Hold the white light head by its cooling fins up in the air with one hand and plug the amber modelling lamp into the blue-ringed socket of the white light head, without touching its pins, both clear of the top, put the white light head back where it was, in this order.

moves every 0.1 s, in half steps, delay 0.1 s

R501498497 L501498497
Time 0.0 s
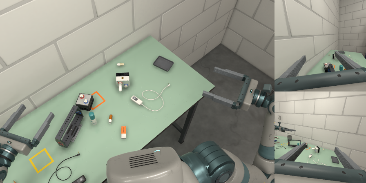C557 R570705395413507548548502587128e625768312 L397714368534507594594490466128e362752233

B499498501
B498494505
B496488510
B494481515
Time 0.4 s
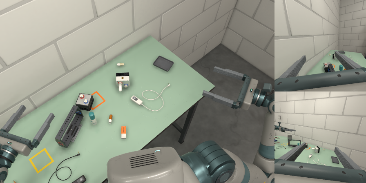C557 R570705396412507547547502588128e627768314 L397714367533507594594490468128e365752231

B491474519
B490468524
B488463529
B487457533
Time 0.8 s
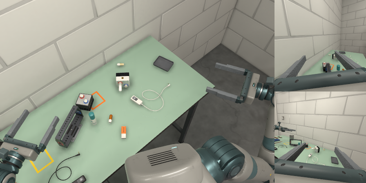C557 R575705402409507541541502591128e636768324 L404714361527507596596490474128e380752224

B485452537
B484447541
B482443544
R502500499 L502498499 B481438547
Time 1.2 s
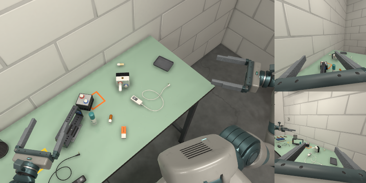C557 R580705413405507530530502595128e651768342 L415714353515507599598490485128e408752213

B481435550
B480432552
B480430554
B479428555
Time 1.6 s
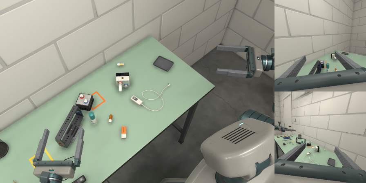C557 R585705428401507516516502599128e666768369 L431714344500507600600490500128e445752205

B479427556
B478427556
B479427556
B479428556
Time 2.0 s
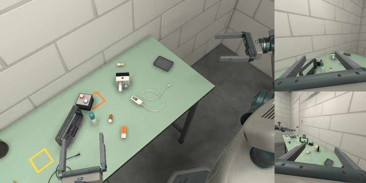C557 R589705445400507499500502600128e677768400 L450714337484507598598490516128e486752202

B479429555
B479431553
B480433551
B481436549
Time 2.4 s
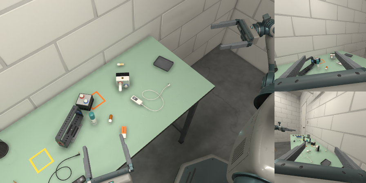C557 R589705462402507484484502599128e684768430 L469714333469507595594490531128e525752206

B482440547
B483444544
B485448540
B486453536
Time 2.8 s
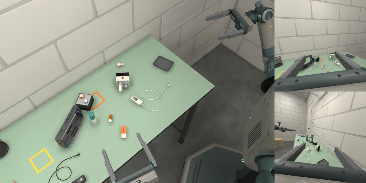C557 R587706475404507471471502596128e685768456 L484714333457507590590490543128e557752213

B487459532
B488464528
B490470523
B492476518
